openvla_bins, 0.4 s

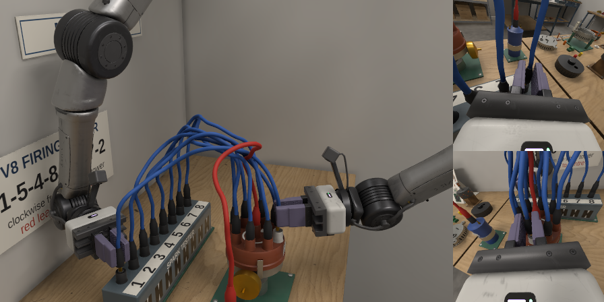R 100 112 772, -100 9 0, -3 -35 94, 14. L -187 173 730, 66 34 -66, -74 24 -62, 14. Base. Camera 560, 0 -94 -35

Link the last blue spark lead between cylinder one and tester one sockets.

128 130 129 128 128 128 0 128 131 129 128 128 128 1 128 128 128
